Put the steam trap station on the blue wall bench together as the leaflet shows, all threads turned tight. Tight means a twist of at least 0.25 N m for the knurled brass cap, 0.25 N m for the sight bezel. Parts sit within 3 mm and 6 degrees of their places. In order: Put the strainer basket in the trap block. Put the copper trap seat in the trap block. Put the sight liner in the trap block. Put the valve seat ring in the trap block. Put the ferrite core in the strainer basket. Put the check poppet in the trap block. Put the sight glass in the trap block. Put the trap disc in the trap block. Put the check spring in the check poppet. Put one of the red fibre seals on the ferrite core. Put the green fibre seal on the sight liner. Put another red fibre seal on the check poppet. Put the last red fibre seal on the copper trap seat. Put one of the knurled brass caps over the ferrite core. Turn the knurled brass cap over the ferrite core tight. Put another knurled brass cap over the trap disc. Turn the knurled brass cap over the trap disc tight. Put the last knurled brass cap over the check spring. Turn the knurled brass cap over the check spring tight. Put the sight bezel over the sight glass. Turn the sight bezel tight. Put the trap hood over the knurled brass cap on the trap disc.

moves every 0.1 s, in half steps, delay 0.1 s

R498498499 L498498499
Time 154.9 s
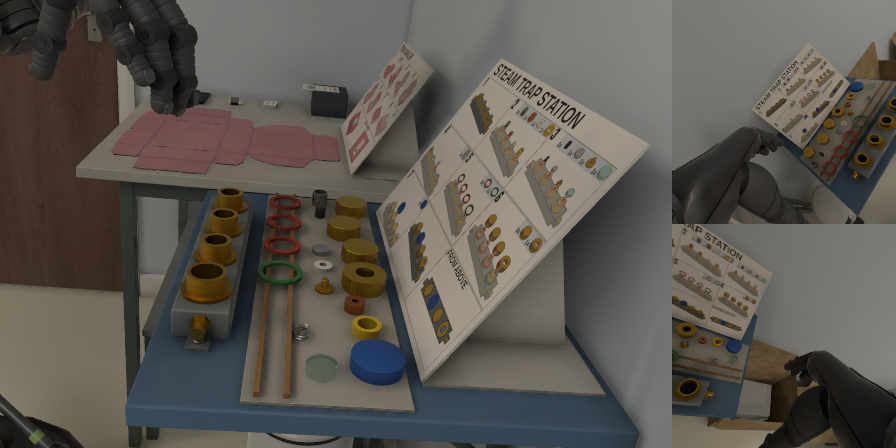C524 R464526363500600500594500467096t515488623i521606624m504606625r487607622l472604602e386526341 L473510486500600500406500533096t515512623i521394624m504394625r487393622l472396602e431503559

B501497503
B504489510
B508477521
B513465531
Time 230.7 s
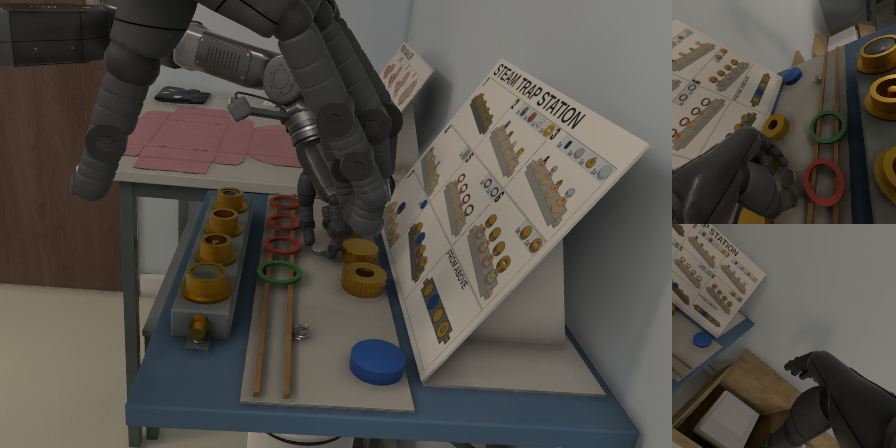C524 R491526318500600500599500511096t515488623i521606624m504606625r487607622l472604602e429530271 L507592438499600500436500576015t515474624i516431625m506457574r490460566l479461560e429539500

hold
Lt500497500i500504500
Lt500496500i500504500
Li500504500
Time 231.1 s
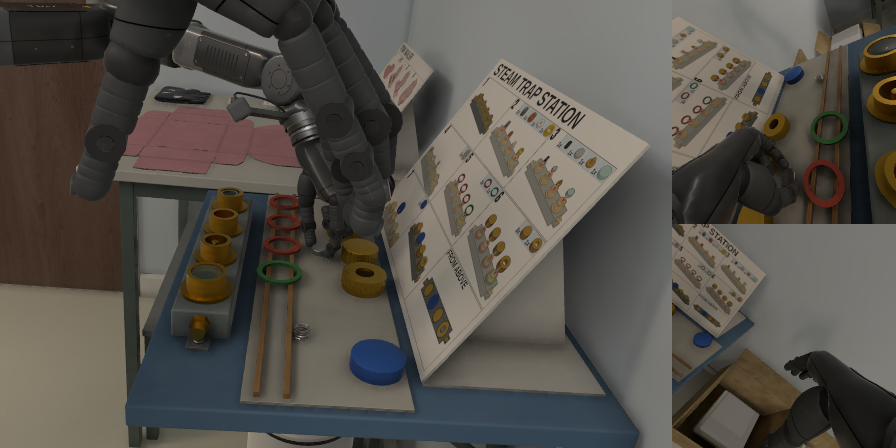C524 R491526318500600500599500511096t515488623i521606624m504606625r487607622l472604602e429530271 L507592438499600500435500576009t515470624i515435626m506457574r490460566l479461560e428539500

Lt499500500i500501500
Lt500496499i500505499m500500499r500500498l500500499
L497488501t500495498i500506498m500500497r500500497l500500497
L494470500500502500500t501494498i501507498r500500497l501500497e495480503
L480450498500492500500t500494499m500500497r500500497
L456444494500474500500m500500497r500500497l501499498
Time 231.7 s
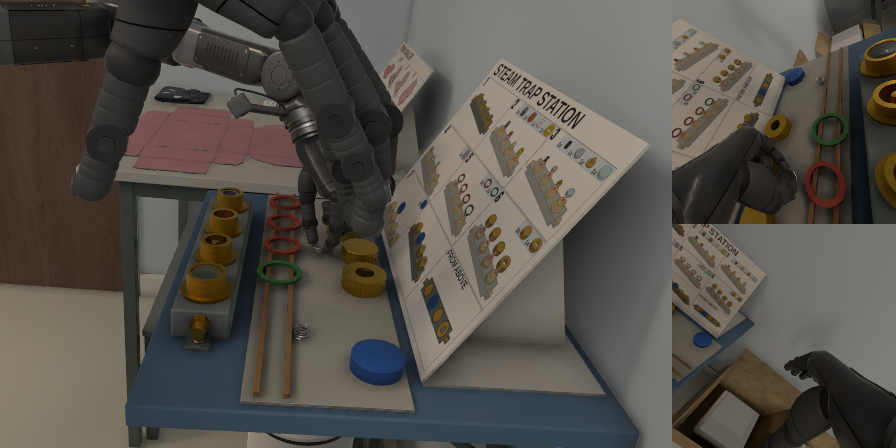C524 R491526318500600500599500511096t515488623i521606624m504606625r487607622l472604602e429530271 L507589438499600500435499576002t516466623i516441624m506457571r490460563l479461557e427535501

L436448490500456500500m500500497l500500498
L440464491500456500500t499501501i499499501m500500505r500500504l500501503
L466482495500474500500t499499501i499499502l500501504
Lt500498501i500500501
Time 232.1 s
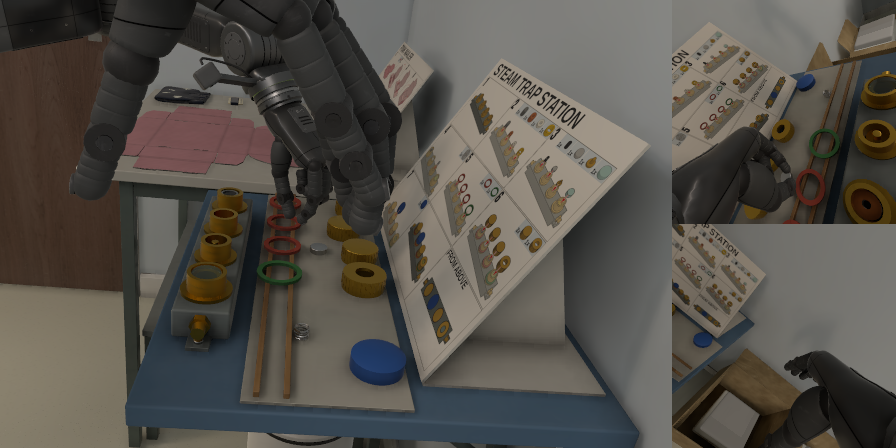C524 R491526318500600500599500511096t515488623i521606624m504606625r487607622l472604602e429530271 L496580437500600500418500557001t515465624i516441625m507457572r490460564l479461557e421527506

Lt500496500i500504500
Lt500496500i500505500
Lt500496500i500504500
L496496501t500496500i501505500
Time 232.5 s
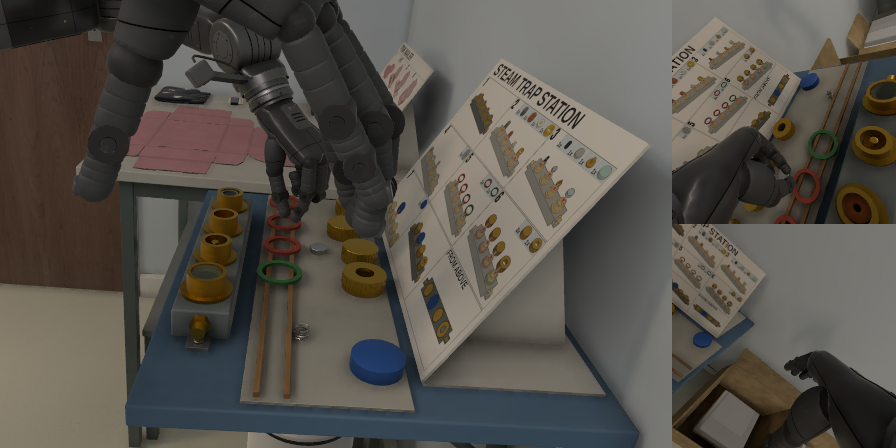C524 R492527318500600500599500511096t515488623i521606624m504606625r487607622l472604602e429530271 L496581437499600500417499556000t515460624i516444626m506457574r490460566l479461559e421527506

L507500504500508500500t500506500i500496500
L535506509501532498500t500512500i499489500
L556512514499552497500t500517500i499484500
L553518513499560497500t500513500i499487500
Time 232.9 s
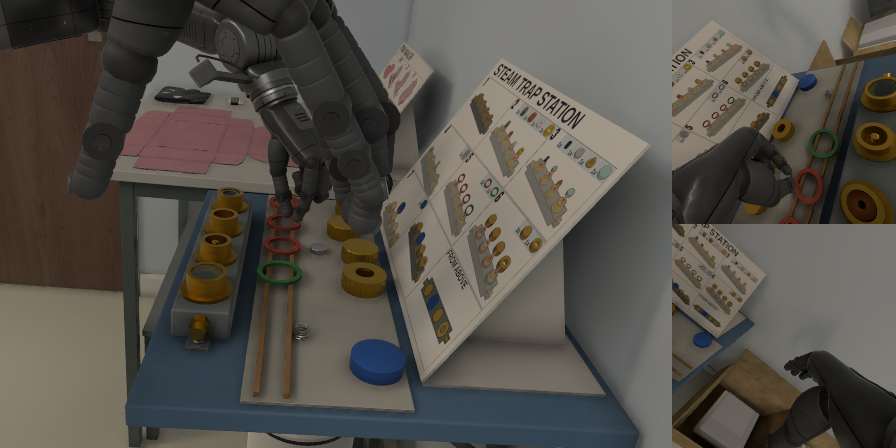C524 R491526318500600500599500511096t515488623i521606624m504606625r487607622l472604602e429530271 L500581438500600501425499567005t515467624i516439626m506457574r490460566l479461559e425531504

L531520508498552499500
L511512504501530498500
L501502503501512498500
hold
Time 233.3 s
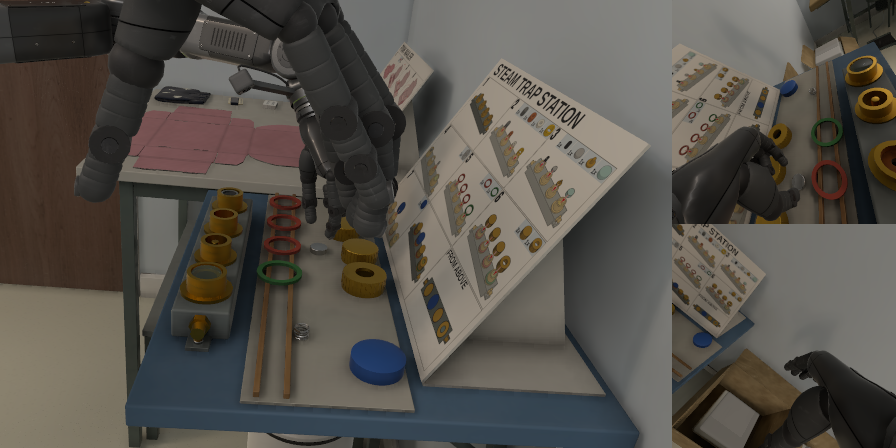C524 R491526318500600500599500511096t515488623i521606624m504606625r487607622l472604602e429530271 L507585439500600500447500585020t515477624i515429626m506457574r490460566l479461559e429537500

R497498501
hold
L499512502
L499530502
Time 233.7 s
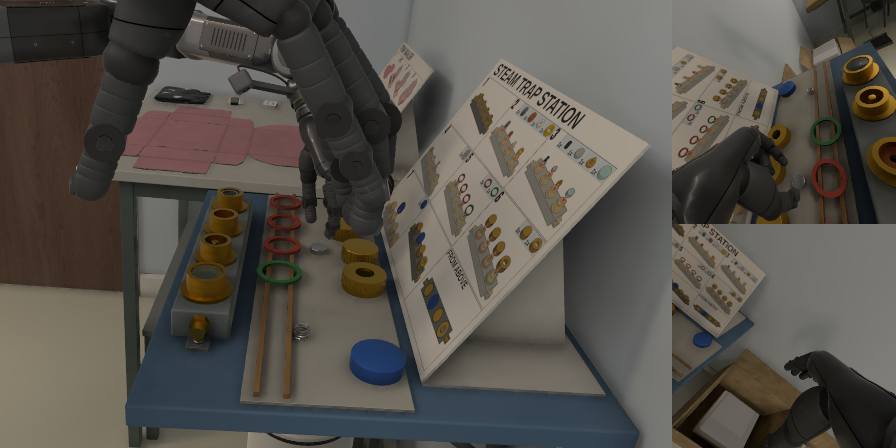C524 R491526318500600500599500511096t515488623i521606624m504606625r487607622l472604602e429530271 L507585439500600500448500585020t515478624i515429626m506457574r490460566l479461559e429537500

L499538502
L497534501e503510499
L498520499
hold
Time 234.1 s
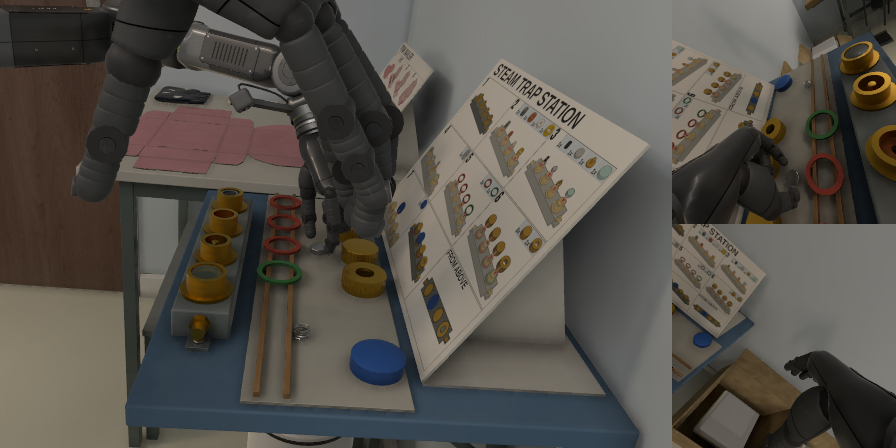C524 R491527318500600500599500511096t515488623i521606624m504606625r487607622l472604602e429530271 L507592439500600500448500585020t515478624i515429626m506457574r490460566l479461559e429540500

hold
hold
Lt500495500i500505500
Lt500494500i500506500
Li500506500
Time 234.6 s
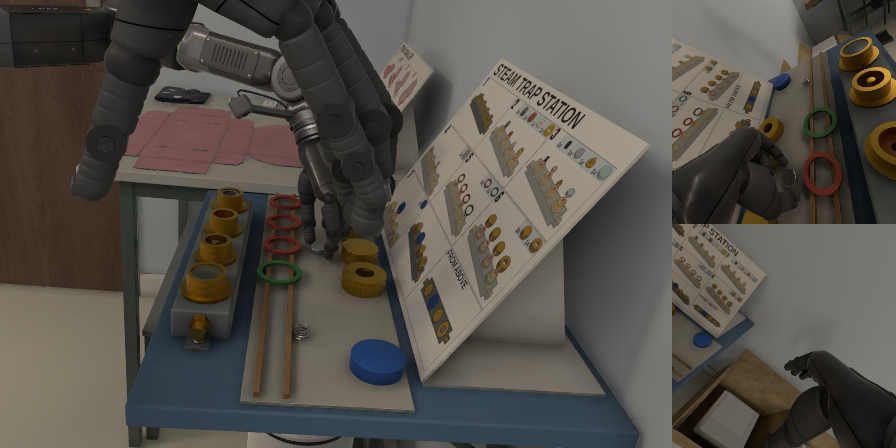C524 R491526318500600500599500511096t515488623i521606624m504606625r487607622l472604602e429530271 L507592439500600500448500585016t515475624i515431626m506457574r490460566l479461559e429540500

Lt500495500i500507500
Lt500496500i500507500
Lt500496500i501508499
Lt500497499i501506498
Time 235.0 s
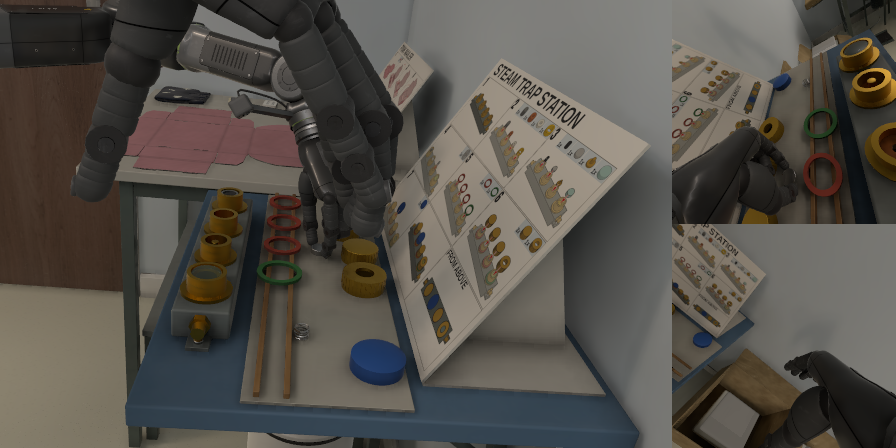C524 R491526318500600500599500511096t515488623i521606624m504606625r487607622l472604602e429530271 L507592439500600500448500585009t515471625i515436627m506457574r490460566l479461559e429540499

Lt501493498i502510497m500500497r500499498l500499498
Li501509497r500500497l501500497
Lt501492498m500500497r500500497l501500497
Lm500500497r500500497l500500498
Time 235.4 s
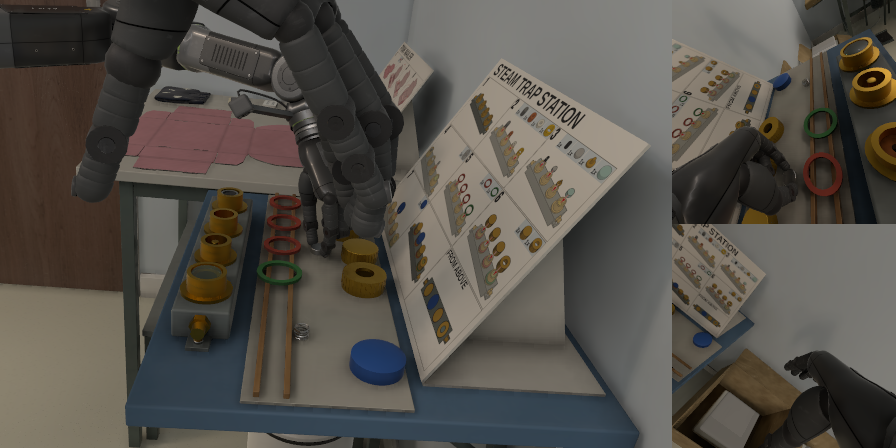C524 R491526318500600500599500511096t515488623i521606624m504606625r487607622l472604602e429530271 L507592439500600500448500585009t515471624i515438626m507456572r490460563l479461557e429540499

Lt500493498i501508498m500500497r500500497l500500498
hold
Lm500500497r500500497l500499498
L496484501500496500500
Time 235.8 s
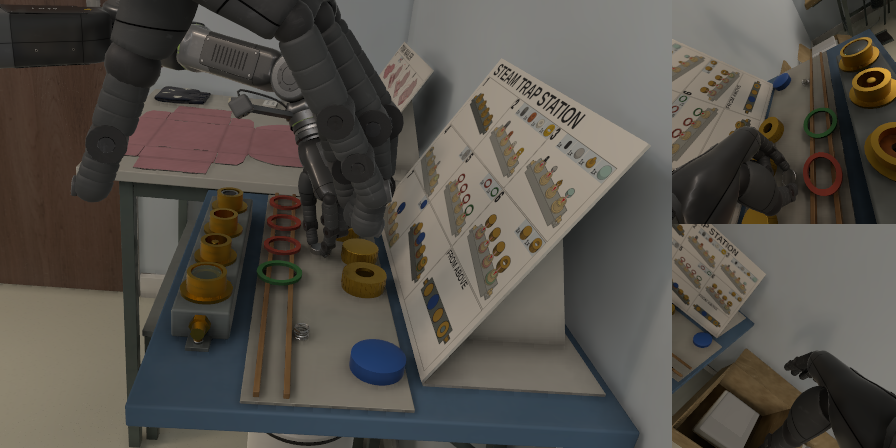C524 R491526318500600500599500511096t515488623i521606624m504606625r487607622l472604602e429530271 L507592439500600500448500585009t515471624i515437626m507456568r491460560l479460554e429540499

L491464501500492500500t501493498m500500497r499499498l500499498
L475448498500478500500
L454444493500460500500i500503499m500499498r500498499l500499499
L437450488500444500500t499506502i499495502m500500502r500499502l500500502
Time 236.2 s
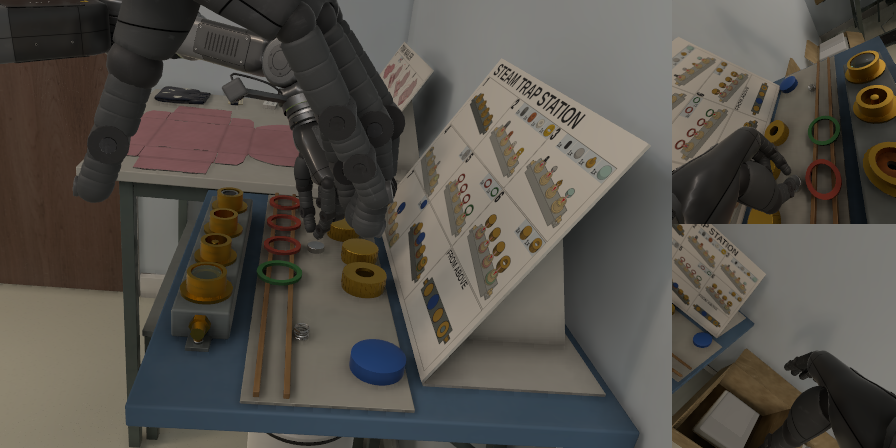C524 R492527318500600500599500511096t515488623i521606624m504606625r487607622l472604602e429530271 L503584438500600500436500577000t516464622i516445624m507456565r490459558l478459552e425534503

L434462489498442499500t499502502i499499502m499500509r500501508l501502507
L456480492498462499500t500499501i500501501
Lt500495500i501506500
Lt500495500i501506499m500500502l500500501
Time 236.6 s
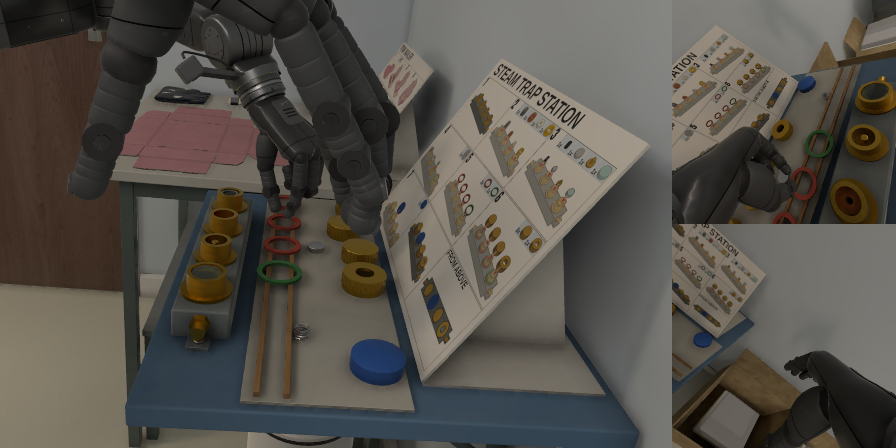C524 R491526318500600500599500511096t515488623i521606624m504606625r487607622l472604602e429530271 L494579437501600500418501557000t515465624i516445626m506456574r490460565l479461559e419527508

Lt500496500
Lt500496500
Lt500496500i500501500
Lt500497500
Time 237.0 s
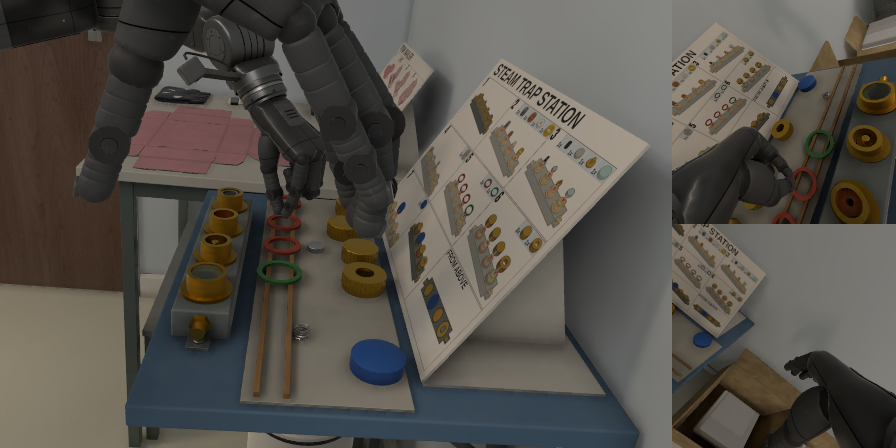C524 R491526318500600500599500511096t515488623i521606624m504606625r487607622l472604602e429530271 L494580437500600500418500557000t515461625i517448625m506456574r490460566l479461559e420528507

R497498501 Lt500508502i499488503
Lt500524503i498469503
Lt501535502i499457500
Lt501538498i500463496
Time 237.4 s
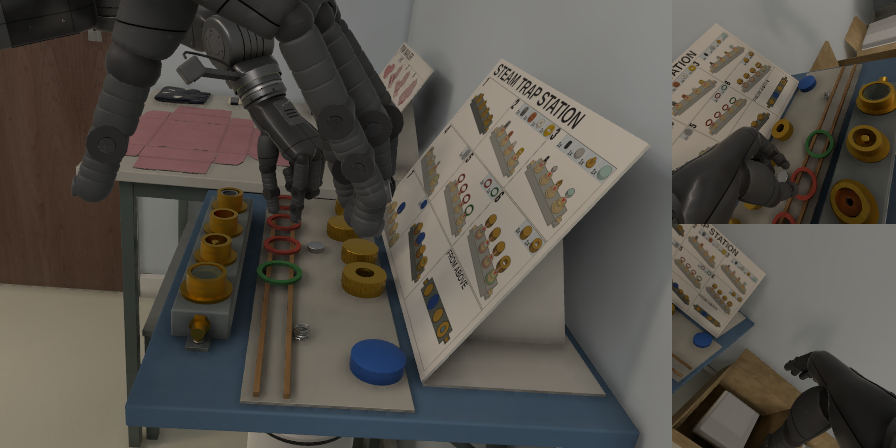C524 R491527318500600500599500511096t515488623i521606624m504606625r487607622l472604602e429530271 L494580437500600500418500557031t515483628i515418629m506456574r490460566l479461559e420528507

Lt500530495
Lt499517496i500489497
hold
hold
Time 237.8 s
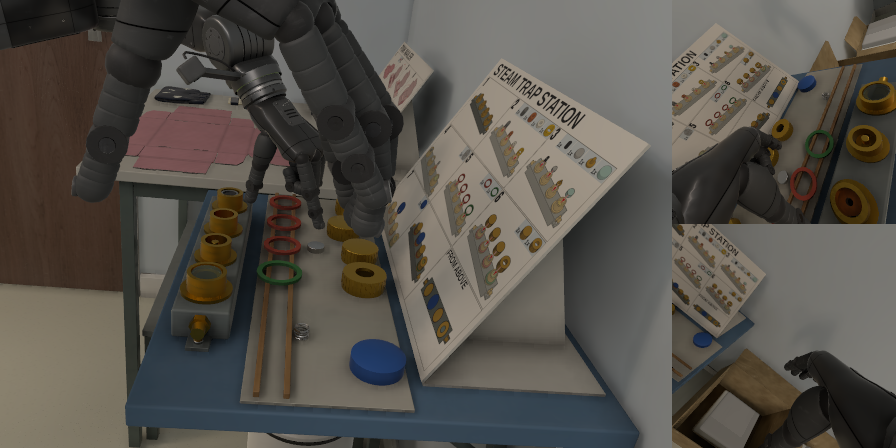C524 R491527318500600500599500511096t515488623i521606624m504606625r487607622l472604602e429530271 L494580437500600500418500557070t515511623i515395624m506456574r490460566l479461559e420528507

L503502503500488500500t500496501i500505501
L509504505500474500500t500490501i500511501
L511506506500452500500t500488501i500512501
L513506506500432500500t500489499i500512494
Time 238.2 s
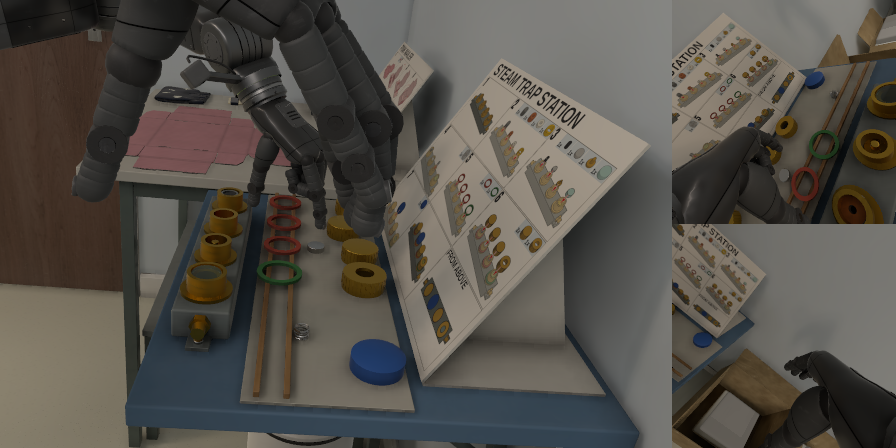C524 R491527318500600500599500511096t515488623i521606624m504606625r487607622l472604602e429530271 L496581438500600500409500542056t515502625i515406625m506456574r490460566l479461559e421526506

L513506504500418500500t500490494i500512487
L511506504500414500500t500489486i501512483e539480458
L511508504500416500500t501489484i501510489e542478448
L513506506500416500500t501491488i501510495
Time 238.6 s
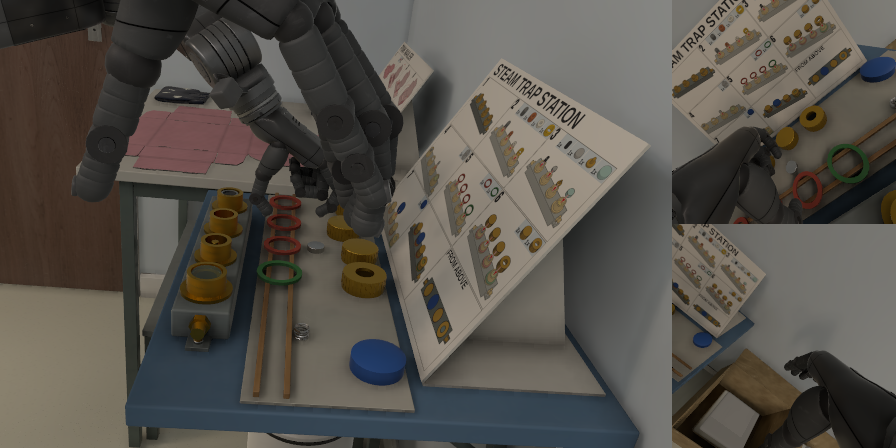C524 R491527318500600500599500511096t515488623i521606624m504606625r487607622l472604602e429530271 L499582438500600499401500486032t516487612i516423608m506456574r490460566l479461559e427523499

L513508506500416500500t501489494i500503499
L511508506502416501500t500495499i500501500
L509508505502414501500t500499500i501504500m500500499e547496427
L511508504500414500500i500502500m501500500
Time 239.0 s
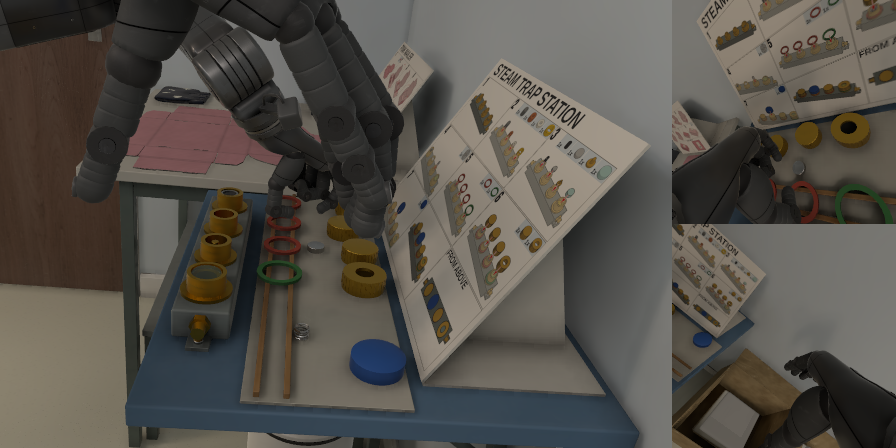C524 R491527318500600500599500511096t515488623i521606624m504606625r487607622l472604602e429530271 L501584439500600500425500434021t517479607i517428608m506456574r490460566l479461559e436522486

L511508504500416500500t500498500i500502500m501500500
L509510505500418500500t500500499i500501500m500500501
L506512506502426501500t500498499i500503499m499500498r500500499l500499499
L507512504500438500500t500499500i500501500m499500500r500500501l500499500e525518443
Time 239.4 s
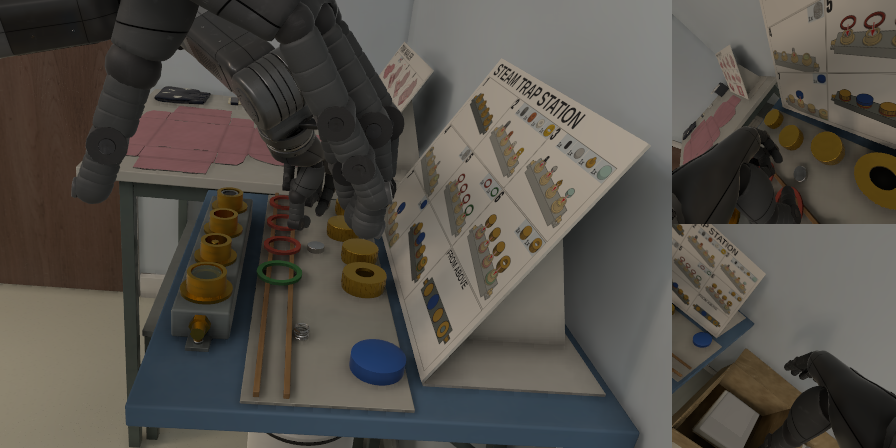C524 R491527318500600500599500511096t515488623i521606624m504606625r487607622l472604602e429530271 L504586440500600500472500404019t516478606i517431607m506456574r490460565l479461559e443526473

L505512504500460500500t500497500i500502499m500500499r500500499l500500499
L505512504t501499500i500498500m500500501r500500501l500500501
L501508504
L499502504500500500500
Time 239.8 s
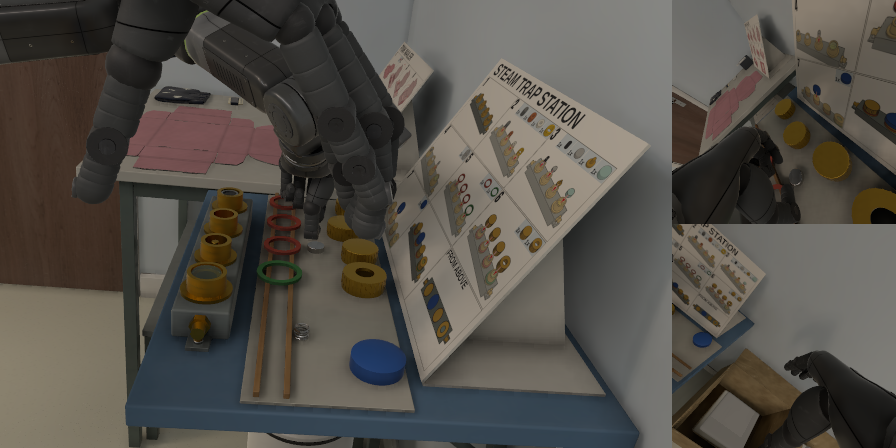C524 R491527318500600500599500511096t515488623i521606624m504606625r487607622l472604602e429530271 L505589440500600500489500401018t517476606i517431607m506456574r490460566l478461559e445528468

hold
hold
L498518499
L500538500
L497544501
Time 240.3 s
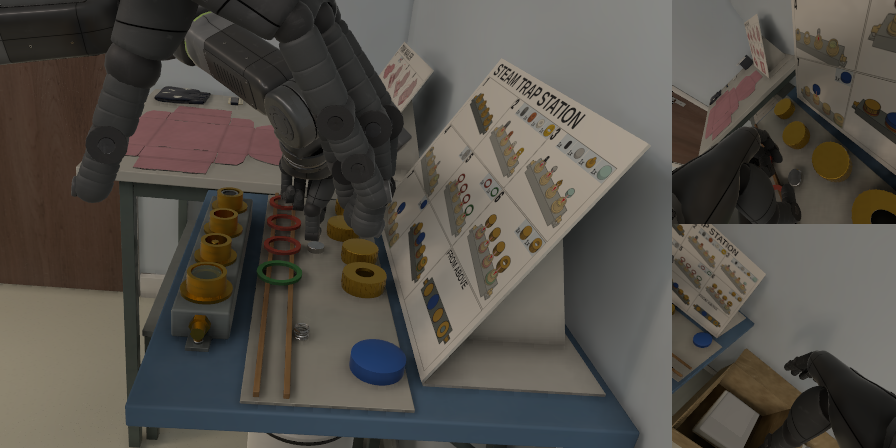C524 R491527318500600500599500511096t515488623i521606624m504606625r487607622l472604602e429530271 L505591440500600500489500401018t517476606i517430607m506456574r490460566l478461560e446530468

L497532501
L497516501
hold
Li500500501
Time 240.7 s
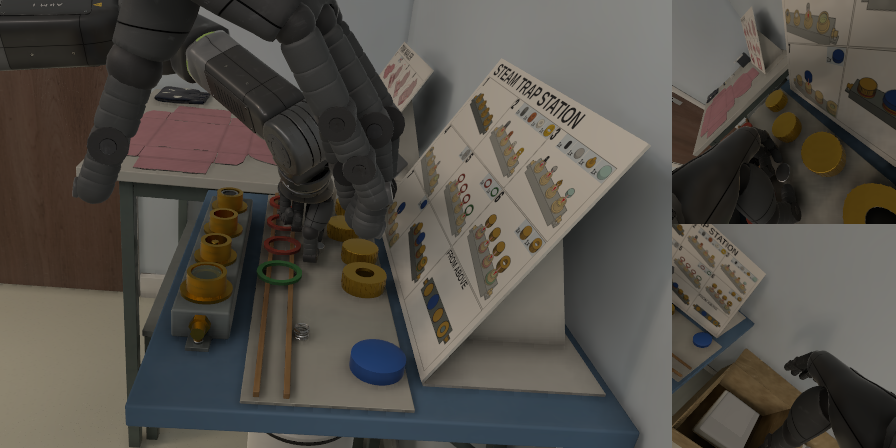C524 R491527318500600500599500511096t515488623i521606624m504606625r487607622l472604602e429530271 L505597440500600500489500401018t517476606i517430607m506456574r490460566l478461560e446533468

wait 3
L497502501i499500501
hold
hold
Lt500498501i500502501
L497502501t500495500i500505500
hold
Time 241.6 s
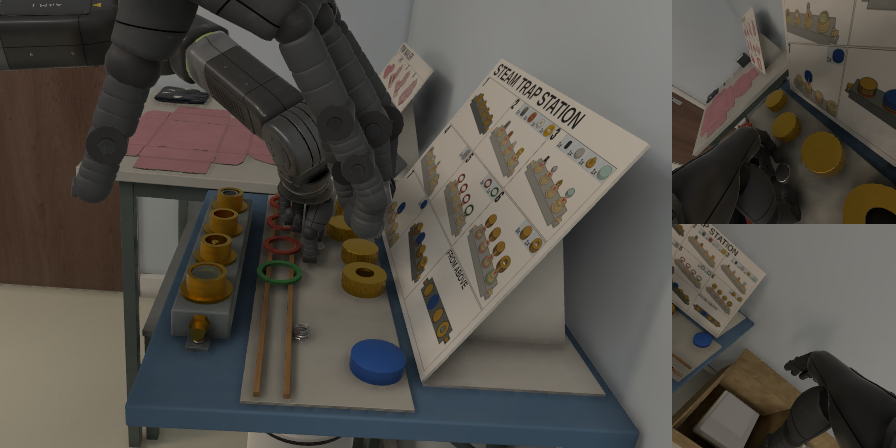C524 R491527318500600500599500511096t515488623i521606624m504606625r487607622l472604602e429530271 L505597440500600500489500401017t517475607i517431607m506456574r490460566l478461560e446533468

Li501505500
Lt500498500i500504500
L497504501i500504500
Lt500498500i500500501
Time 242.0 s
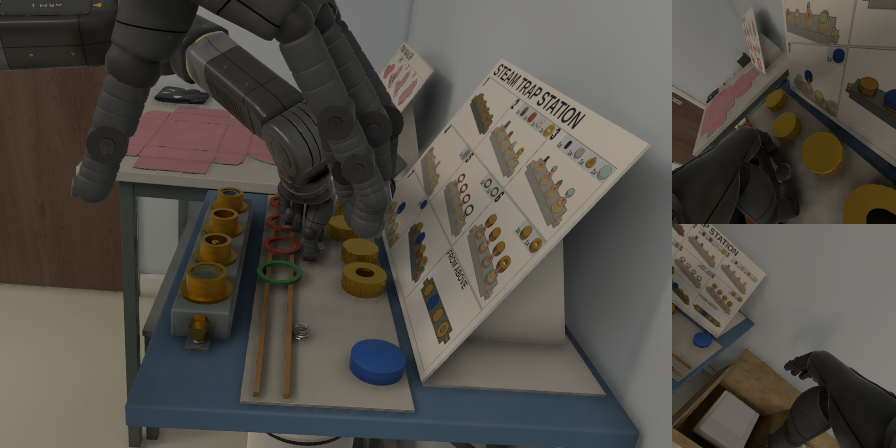C524 R491527318500600500599500511096t515488623i521606624m504606625r487607622l472604602e429530271 L505597440500600500489500401011t517471606i518435607m506456574r490460566l478461560e446533468

Lt500500499i500501500r500500499l501500499
Lt500498499i500503499m500500497r500500497l501500497
hold
Li500504499m500500497r500500497l500500497
Lt500498500m500500497r500500497
Lm500500497r500500497l500500498
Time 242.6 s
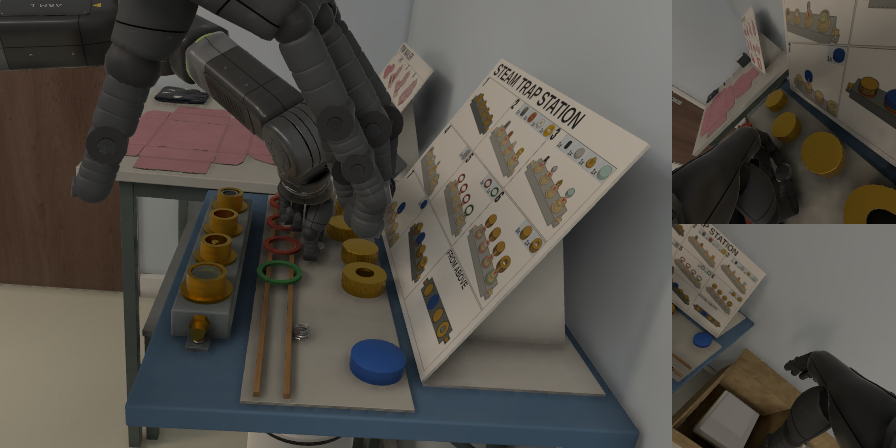C524 R491527318500600500599500511096t515488623i521606624m504606625r487607622l472604602e429530271 L505598440500600500489500401010t517471606i518436607m506456571r490460563l479460556e446533468

Lm500500497r500500497l500499498
Lt500498499m500500497l500499498
hold
L497496501i500504500m500499498r500499499l500499499
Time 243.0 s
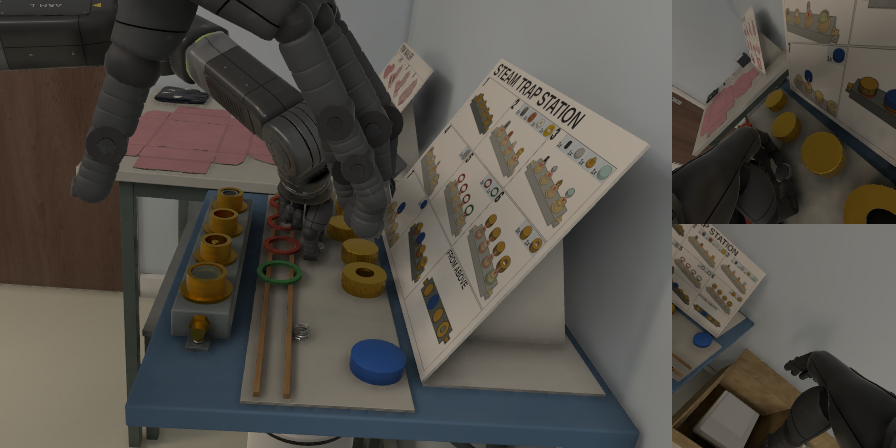C524 R491527318500600500599500511096t515488623i521606624m504606625r487607622l472604602e429530271 L505597440500600500489500401009t517470606i518436607m506456567r490460559l478459554e446533468

L497490501t500499500i500503500
L494478500500514500500m501500500r500498500
L486460498500536500500m500500501l501501501
L470448496500558500500m500501502r500500501
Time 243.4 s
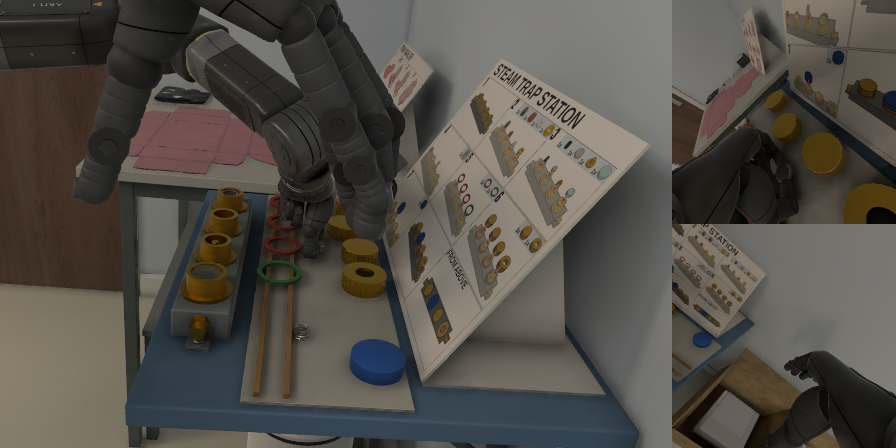C524 R492527318500600500599500511096t515488623i521606624m504606625r487607622l472604602e429530271 L505595440500600500483500401010t517470606i518436608m507456566r490458559l478459553e445530471

L454444493498572499500t500500499e463450570
L440452489498578499500l500500501
L433458487500580500500m500500501r500500501
L431466486500580500500t500499500
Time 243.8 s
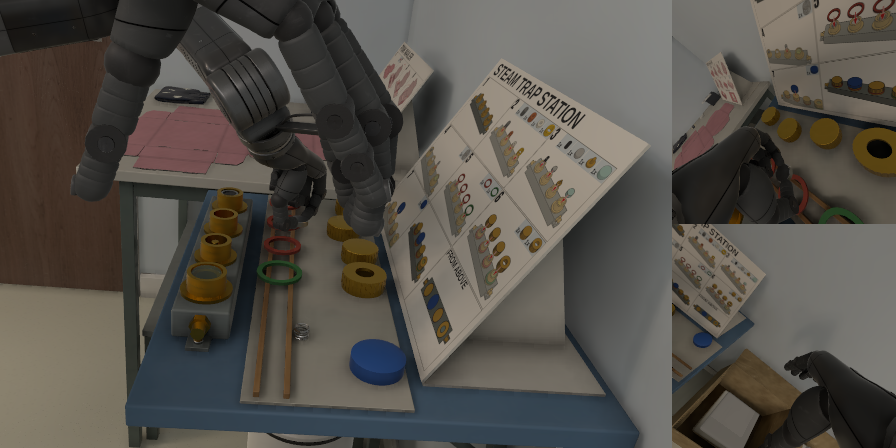C524 R491526318500600500599500511096t515488623i521606624m504606625r487607622l472604602e429530271 L496585438500600500438500421010t517471606i518436608m506457567r490459560l479460554e436522486

L429472485499580502500i500502499m500500501e442482576
L427482487499578502500e441492571
L425492486500580500500l500500501e441504567
L439504489498568499500e447512559
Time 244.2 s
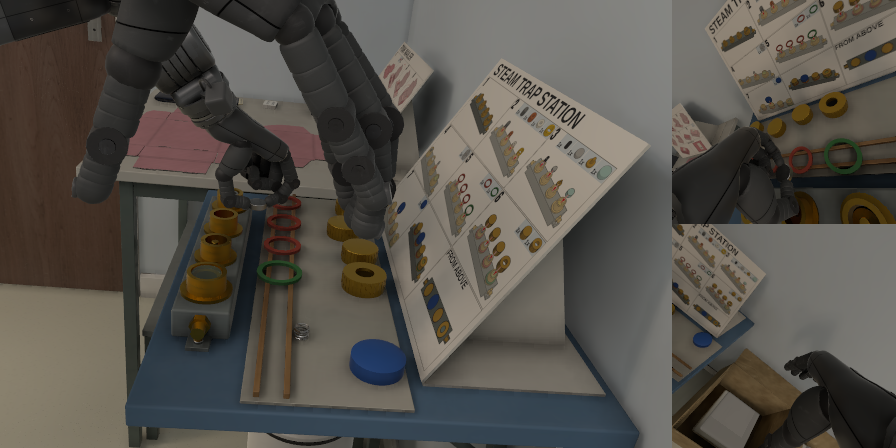C524 R491527318500600500599500511096t515488623i521606624m504606625r487607622l472604602e429530271 L481581435500600500406500466009t517471606i518436608m506456568r490459561l478460555e425520500

L464514495497548501500e467520538
L486516498499528502500e482514524
hold
hold
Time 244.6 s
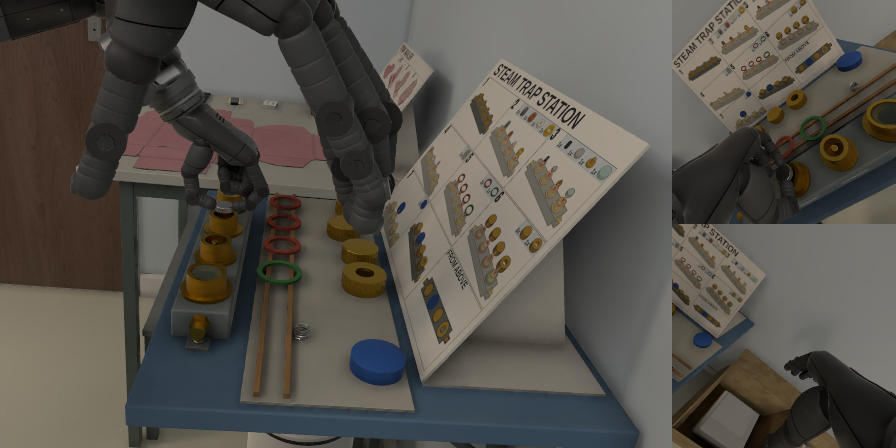C524 R491526318500600500599500511096t515488623i521606624m504606625r487607622l472604602e429530271 L475583434500600500400500496009t518471606i518436608m506456568r490459561l478460555e420522506

hold
hold
L497498503
L497500503
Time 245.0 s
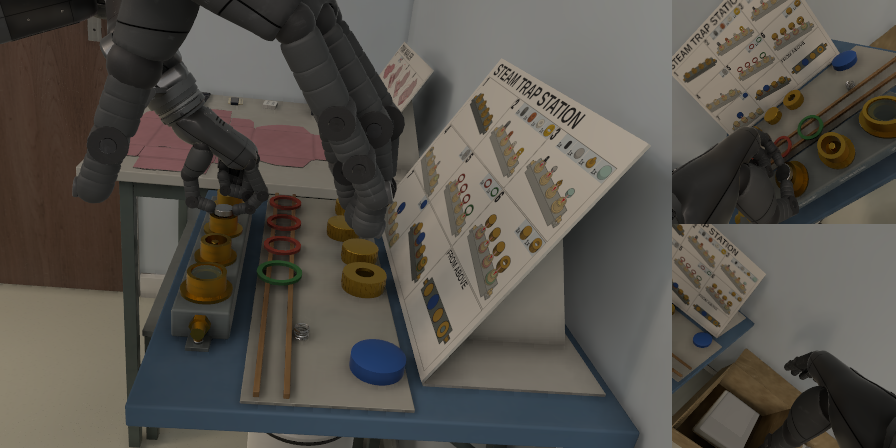C524 R491527318500600500599500511096t515488623i521606624m504606625r487607622l472604602e429530271 L475583434500600500400500496009t518471606i518436608m506456568r490459561l478460555e420522506

L498502506
hold
hold
hold
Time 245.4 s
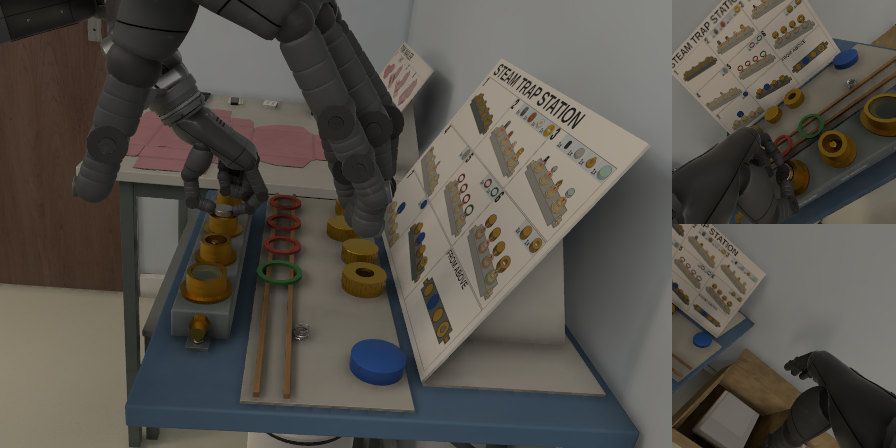C524 R491527318500600500599500511096t515488623i521606624m504606625r487607622l472604602e429530271 L475584434500600500400500496009t518471606i518436607m506456568r490459561l478460555e420523506

hold
L496496499
L496494499
hold
L497498501
hold
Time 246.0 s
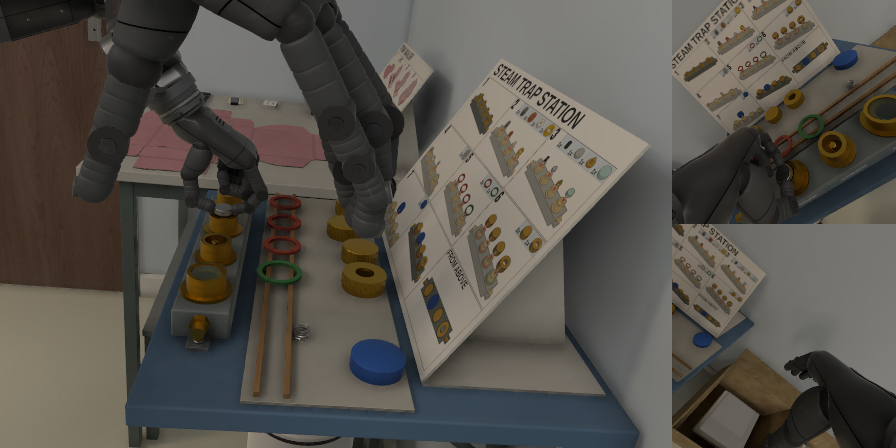C524 R491527318500600500599500511096t515488623i521606624m504606625r487607622l472604602e429530271 L475583434500600500400500496009t518471606i518436608m506456568r490459561l478460555e420522506

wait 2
L498498499500496500500
L498498499498494499500t500500499i500501500
Lt500501500i500499500
L497496503500498500500t500502500
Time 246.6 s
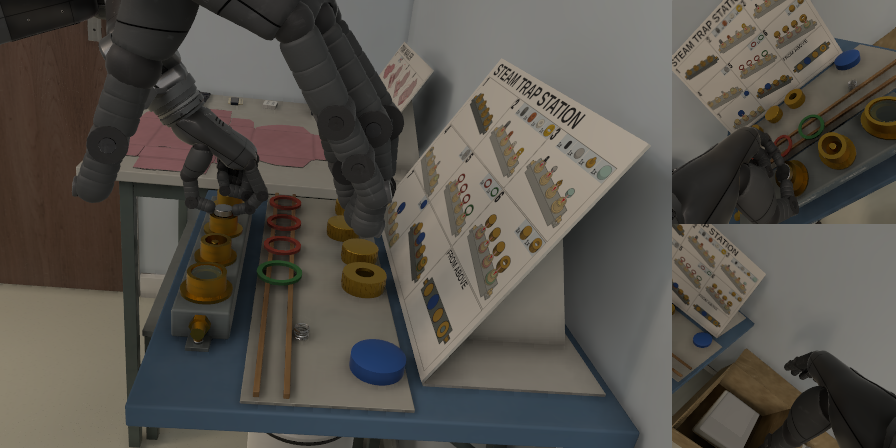C524 R491527318500600500599500511096t515488623i521606624m504606625r487607622l472604602e429530271 L475583434500600499400500493010t518471606i518436608m506456568r490459561l478460555e420522506

L497486503500502500500t500502500i500498499
L497474501500506500500t500503500i500497500
L499466502m500500502r500500502l500500501
L499468502m500500504r500501503l500500502
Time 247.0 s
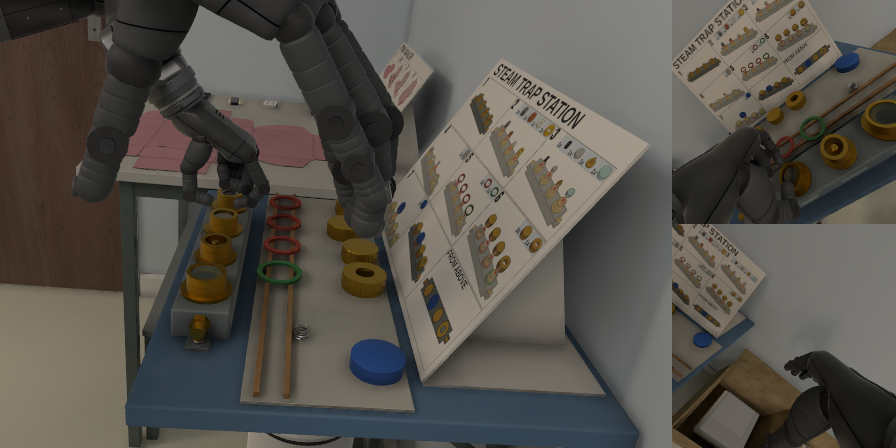C524 R491527318500600500599500511096t515488623i521606624m504606625r487607622l472604602e429530271 L475580434500600499400500496015t518475606i518433608m506457569r490459561l478460556e419521506

L497478501m500500504r500502503
Lm500500503r500501503l500500502
Lm500500502
Ll501501502
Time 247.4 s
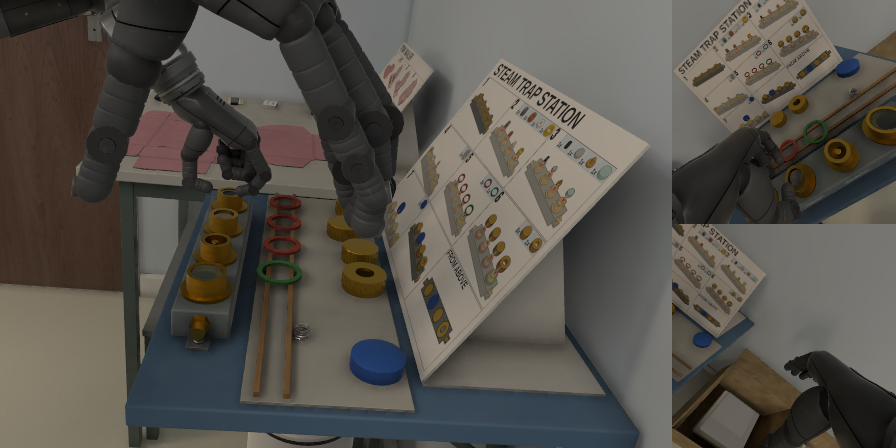C524 R491527318500600500599500511096t515488623i521606624m504606625r487607622l472604602e429530271 L475577434500600500400500496015t518475606i518432608m506457574r490460565l479460559e418520506

Lr500500501
Lt500500501i499498502
Lt500506509i498491511
Lt501518516i497477516
Lt499530515i499471513
Lt499528507i500478504
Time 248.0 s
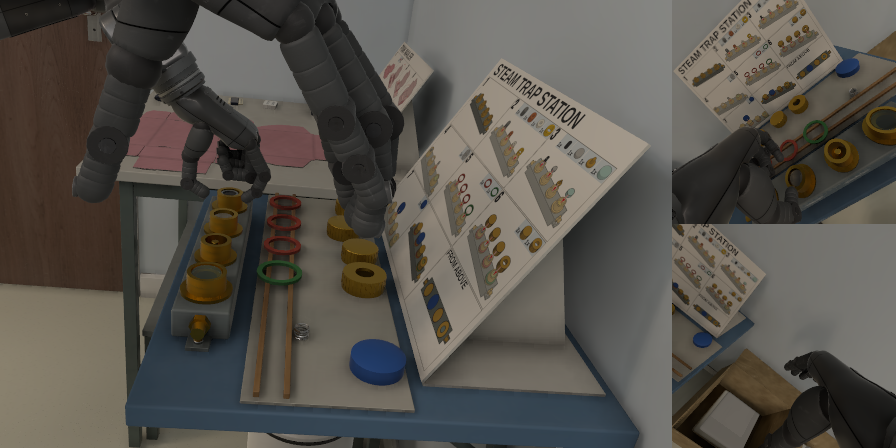C524 R491527318500600500599500511096t515488623i521606624m504606625r487607622l472604602e429530271 L475577434500600500400500496038t518488620i514413623m506457574r490460566l479461560e418520506

Lt498518500i501490500
Lt498508498i500494498
Li500496499
hold
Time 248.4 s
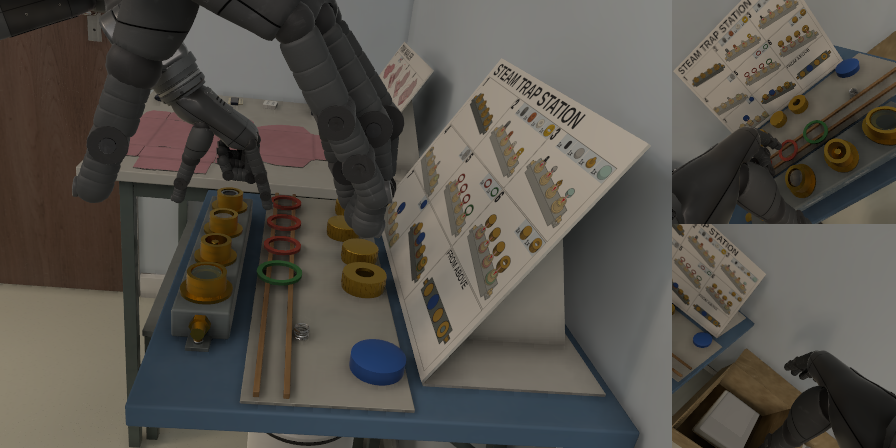C524 R491527318500600500599500511096t515488623i521606624m504606625r487607622l472604602e429530271 L475577434500600500400500496070t516511623i515396624m506457574r490460566l479461560e418520506

L507498485500508500500t500490502i500511502
L524500459501518498500t500484502
L537500436501540498500t500484501i500510501e536500467
L544502428500564500500t500489500i500509500e533506471
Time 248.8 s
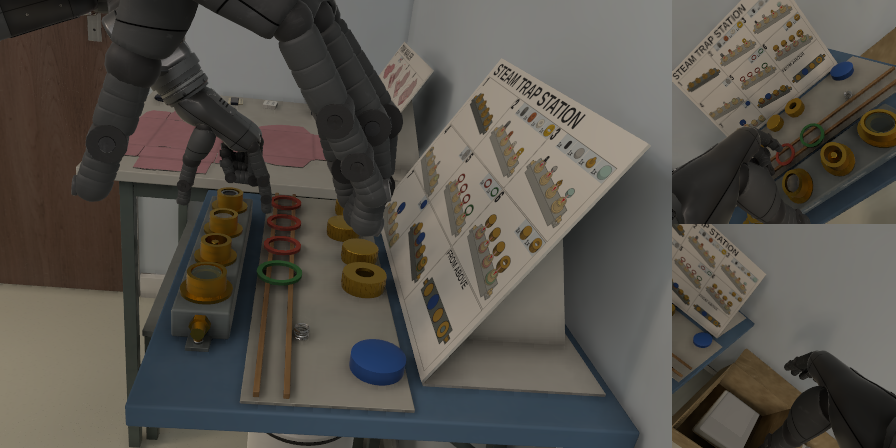C524 R491526318500600500599500511096t515488623i521606624m504606625r487607622l472604602e429530271 L478577429500600500400500504054t515500625i515405626m506457574r490460566l479461560e423520502

L544502430500582500500t500490500i500511500e529516476
L542502429498590499500t500487500i500510500e534526473
L541502431498590499500t500488500i500510500e541532463
L543504432497590497500t500490500i500511500e550542451
